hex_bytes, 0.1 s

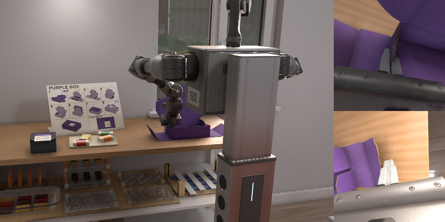R 393 608 2131, -34 92 19, 91 28 31, 0. L 17 624 2035, -17 86 48, 94 0 33, 2. Base. Camera 647, 1 24 97, 100 -3 0

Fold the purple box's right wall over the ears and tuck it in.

7CF7BA840826887816F5D800800800800800800FFF800800800
